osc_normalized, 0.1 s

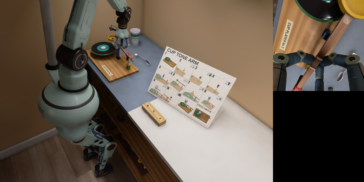R 357 180 951, -9 1 -100, 99 -6 -9, 8, tips 0 -17 132, 8 6 130, -6 6 131. Base. Camera -249 -906 1716, 41 60 -69, 84 -55 3

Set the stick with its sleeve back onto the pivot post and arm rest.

[0.010, 0.008, -0.009, 0.000, 0.000, 0.018, 1.00, 0.000, 0.000, 0.000, 0.000, 0.000, 0.000, 0.000, 0.000, 0.000, 0.000, 0.000, 0.000]
